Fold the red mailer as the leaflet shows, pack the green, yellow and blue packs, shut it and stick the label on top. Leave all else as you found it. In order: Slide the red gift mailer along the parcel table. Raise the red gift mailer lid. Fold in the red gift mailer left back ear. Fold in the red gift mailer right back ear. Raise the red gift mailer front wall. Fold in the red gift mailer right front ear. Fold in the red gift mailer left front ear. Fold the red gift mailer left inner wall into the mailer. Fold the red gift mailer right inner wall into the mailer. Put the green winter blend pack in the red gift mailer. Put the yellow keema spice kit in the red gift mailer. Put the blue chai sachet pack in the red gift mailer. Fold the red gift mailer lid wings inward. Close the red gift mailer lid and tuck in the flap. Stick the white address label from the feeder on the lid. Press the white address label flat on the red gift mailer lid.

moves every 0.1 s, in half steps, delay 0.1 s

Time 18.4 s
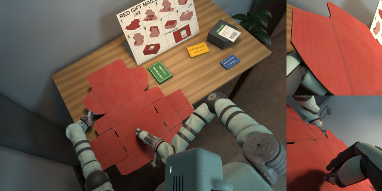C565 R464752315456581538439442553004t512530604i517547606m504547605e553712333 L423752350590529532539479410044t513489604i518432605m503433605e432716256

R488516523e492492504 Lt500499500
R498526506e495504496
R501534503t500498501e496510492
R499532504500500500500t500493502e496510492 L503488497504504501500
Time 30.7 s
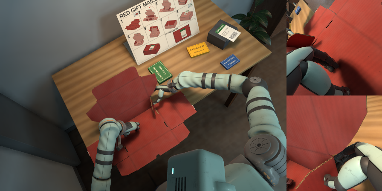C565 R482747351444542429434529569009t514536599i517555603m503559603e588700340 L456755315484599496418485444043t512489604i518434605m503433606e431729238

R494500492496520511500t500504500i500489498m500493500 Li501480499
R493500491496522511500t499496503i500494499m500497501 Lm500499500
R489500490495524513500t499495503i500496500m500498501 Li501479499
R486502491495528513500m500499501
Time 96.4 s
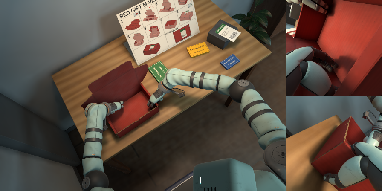C565 R485754350487599498416488447009t513528604i518549605m504550605e574696337 L434754345472594521418488445044t512489604i518432605m503432605e434702253

R501488496503500497500t500498500i500503500m500503500 L523452470492496497500
R502492494t500500499i500501500m500501500 L532440464483496494500i499501500
R502470494504502499500t500494500i500506500m500506500 L536432464476494489500
R503438492509504499500t500498500i500502500m500502500 L537428466470490487500i499500500
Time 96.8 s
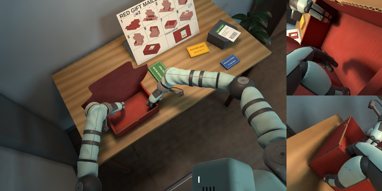C565 R485750350488599500416490447014t513526604i518552605m504553605e575693338 L440742338476596510419486443044t512489604i518432605m503432605e428697250

R503414491513504498500t500493500i500507500m500507500 L530434457473484486500
R504406489513506498500t500497500i500502500m500502500e516432516 L516444442482474485500t500501500i500499500m500499500
R510422495510504497500t500493500i500507500m500507500 L495456430494464487500
R521446505t500498500i500502500m500502500 L479472422504458489500i500499500m500498500
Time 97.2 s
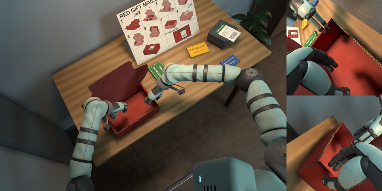C565 R486734349490599509414496450024t512521604i518557605m504558605e580679342 L444731328483598495427484433045t512490604i517432605m503432605e421690243

R546470525497500497500t500493500i500507500m500506500 L473482420510454489500t500501500i500499500
R575486546495500496500t500497500i500502500m500501500 L473482420510454491500t500501500i500499500
R591496553495498496500t500493500i500507500m500506500 L475482421510454491500t500502500i500498500m500499500
R595498555494498494500t500498500i500502500m500502500 L475482421510452491500
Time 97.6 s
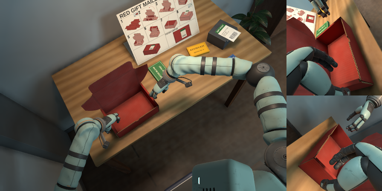C565 R498728356492599508414497450034t512516604i518563605m504563605e591677342 L438727311492600498453494412047t512491604i517431605m503430605e411688219

R593498554494498494500t500494500i500506500m500507500e544494494 L474482419509454493500t500502500m500498500
R592498552496498494500t500489500i500510500m500510500e537492496 L473484420511456493500
R586498550496500494500t500485500i499515500m500515500e531496496 L475484426511456493500t500502500i500499500
R577498546496500494500t500483500i499517500m500517500e520498497 L479486433509460493500e504454423
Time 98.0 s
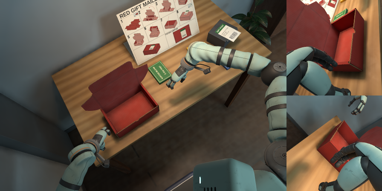C565 R521728369496600503414498449058t512504604i518575605m504575605e600676340 L432724292497600506491505401051t512493604i517429605m503428605e409681196

R551500529t501485499m500515500 L487490457504476495500e504466453
R520500509i500508499 L495494483501492498500
hold
hold
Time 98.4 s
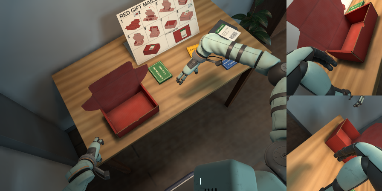C565 R528729373498600502414499449081t513490603i517588604m504589605e602676340 L430722287499600508502508400052t512493604i517429605m503428605e410676190

hold
R501496496500500500500
L503496497
L504496495
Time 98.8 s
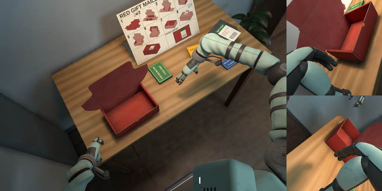C565 R527729373498600502414499449081t513489603i517588604m504590605e602675340 L430723287499600507502507400052t512493604i517429605m503428605e410676190

hold
hold
hold
B504500500
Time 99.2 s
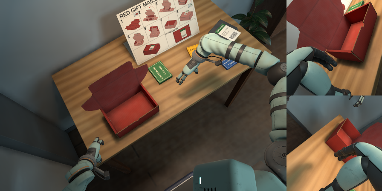C565 R527729373498600502414499449081t513489603i517588604m504590605e602675340 L430723287499600507502507400052t512493604i517429605m503428605e410676189

B516501501
B530503502
R493504508 B541504503
B548505504
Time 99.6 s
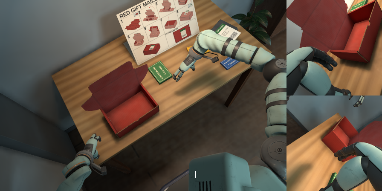C565 R518728384498600502415499448081t513489603i517588604m504590605e594676350 L422722297499600507503508400052t512493604i517429605m503428605e403677198

B549505504
L501496496 B544504503
B533503502
B519502501
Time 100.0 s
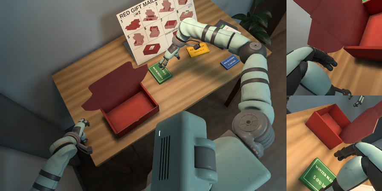C565 R505729399498600502415499447081t513489603i517588604m504590605e582675365 L410723311499600507504507400052t512493604i517429605m503428605e392676211

hold
hold
hold
hold
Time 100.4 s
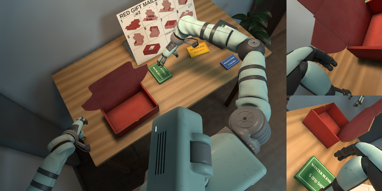C565 R506728397498600502415499447081t513489603i517588604m504590605e581675366 L411722310499600508504508400052t512493604i517429605m503428605e391676212

hold
hold
hold
hold
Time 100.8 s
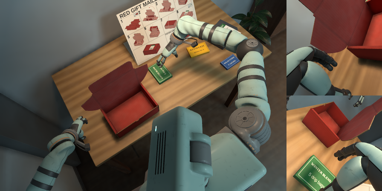C565 R505729398498600502415499447081t513489603i517588604m504590605e581675366 L410723311499600507504507400052t512493604i517429605m503428605e391676213

hold
hold
R475498498498500499500
R450502497497500497500
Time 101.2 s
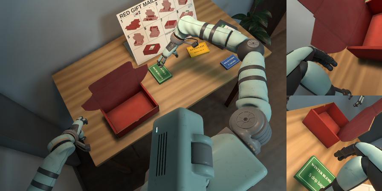C565 R504728398498600501415499447081t513489603i517588604m504590605e579676367 L410722311499600507504507400052t512493604i517429605m503428605e391676213

R443520495
R450538493499500497500
R472548494
R494550498
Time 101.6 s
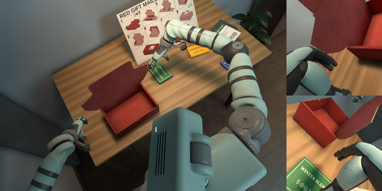C565 R493736397500600500415500447081t513489603i517588604m504590605e568681368 L410723311499600507504507400052t512493604i517429605m503428605e391676213

R503530499
R503508497
hold
hold
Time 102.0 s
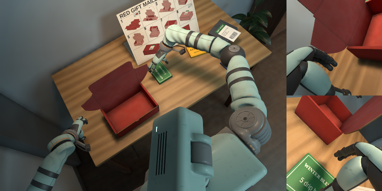C565 R493741397500600500415500447081t513489603i517588604m504590605e567683367 L410723311499600507504507400052t512493604i517429605m503428605e391676213

hold
hold
R504496499
hold
hold
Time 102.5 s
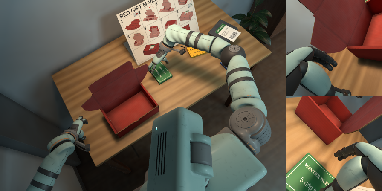C565 R494741397500600500415500447081t513489603i517588604m504590605e568683367 L410723311499600507504507400052t512493604i517429605m503428605e391676213

R503498499
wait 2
Ri500502500
Rt500495498i500507497m500503498
Rt500488494i500514492m500510494
Rt498484489i500515490m500516489
